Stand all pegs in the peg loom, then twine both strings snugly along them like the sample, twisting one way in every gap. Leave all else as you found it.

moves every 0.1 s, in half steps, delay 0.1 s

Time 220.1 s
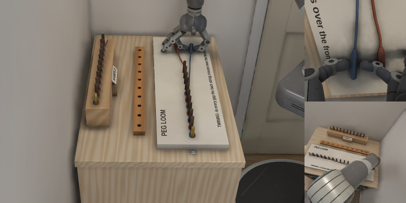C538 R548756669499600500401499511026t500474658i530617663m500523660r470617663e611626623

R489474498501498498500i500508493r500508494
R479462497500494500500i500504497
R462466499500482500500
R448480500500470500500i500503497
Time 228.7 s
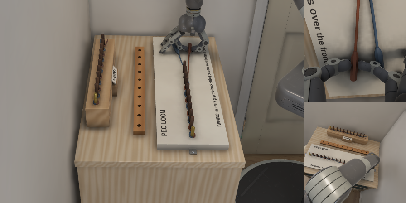C538 R547757668498600500400498509013t500479658i530614666m500515660r470613666e609626620

Rt500498500m500502500r500499500
R498500499t500496500m500504500r500499500
Rt500495500m500505500
R500500497t500495500i500505496m500508500r500506495
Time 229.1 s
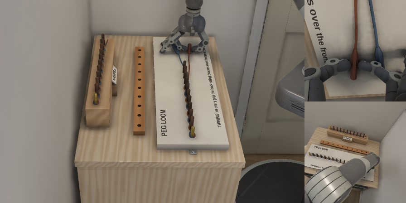C538 R546756668498600500400498510019t500476658i530613666m500519660r470612667e609626620

R500498497i500508494r500510492
R497492497i500509493r500511490
R487476500500496497500i500507495r500509492
R477460499500490497500r500506495
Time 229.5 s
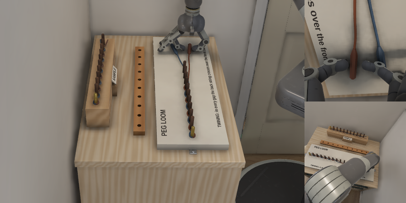C538 R546755667499600500400499509028t500473658i530621660m500524660r470618663e609626620

R461464496501476498500i500502498
R450480494500462500500i500501499
R450492494498460499500r500504496
R459496496500466500500
